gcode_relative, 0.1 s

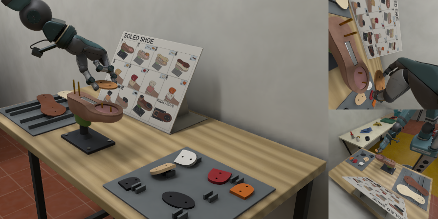R 370 454 997, 58 5 -81, -9 100 0, 29, tips 15 17 124, 16 78 125, 7 45 63. Base. Camera 1180 -76 1306, -68 63 -37, 68 74 0

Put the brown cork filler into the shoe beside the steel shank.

G91 G1 X-2.4 Y0.4 Z-13.1 A0.0 B0.0 C0.0 S14.5
